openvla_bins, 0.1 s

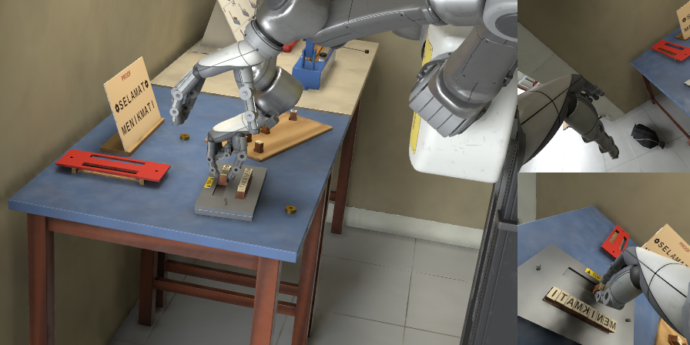R -78 1 1930, -9 91 40, -99 -13 9, 6, tips 16 34 134, 17 66 136, 7 48 67, -11 46 60. L -65 -86 1397, -8 91 40, 98 16 -16, 104, tips 9 10 133, 25 -112 135, 6 -113 135, -11 -113 131. Base. Camera 815, 9 -91 -40

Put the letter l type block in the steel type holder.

128 128 128 128 128 128 20 127 126 128 128 129 128 128 128 128 128 128 128 128 128 128 128 128 128 255 128 128 128 128 128 128 128 128 128 128 128 128 128 128 128
